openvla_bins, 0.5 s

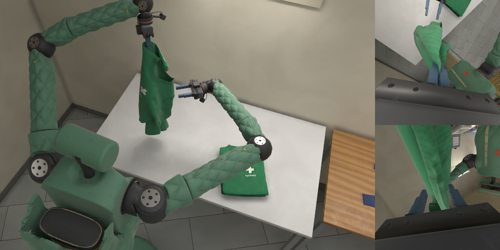R -45 -184 1740, -97 18 -16, 24 78 -58, 53. L -181 -360 1475, 4 78 62, 26 59 -76, 3. Base. Camera 2609, 2 -60 -80

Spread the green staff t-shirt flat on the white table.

103 135 116 128 128 129 122 128 128 128 128 128 128 3 128 128 128
